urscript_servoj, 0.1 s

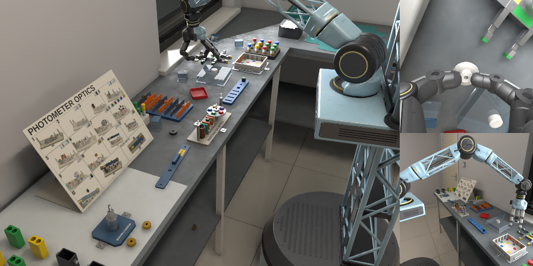R joints 23 58 -18 70 14 56 118, 745 -461 53, -6 -3 -100, -93 -35 7, 12, tips 0 -19 158, 30 111 167, 0 16 160, -30 110 168. Torso joints 494. Base. Camera 255 1297 888, 22 -79 -58, -97 -25 -1
servoj([0.3961, 1.0142, -0.3198, 1.2263, 0.2518, 0.9766, 2.0581])
rq_move(234)
set_thumb([0.000, -0.019, 0.158])
set_index([0.030, 0.111, 0.167])
set_middle([0.000, 0.016, 0.160])
set_ring([-0.030, 0.110, 0.168])
set_torso([0.494])
set_base([0.000, 0.000, 0.0000])

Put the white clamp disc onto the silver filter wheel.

servoj([0.3859, 0.9648, -0.3328, 1.2333, 0.2455, 1.0233, 2.0602])
rq_move(255)
set_thumb([0.000, -0.013, 0.155])
set_index([0.030, 0.103, 0.172])
set_middle([0.000, 0.006, 0.155])
set_ring([-0.030, 0.102, 0.173])
set_base([0.000, 0.000, -0.0005])
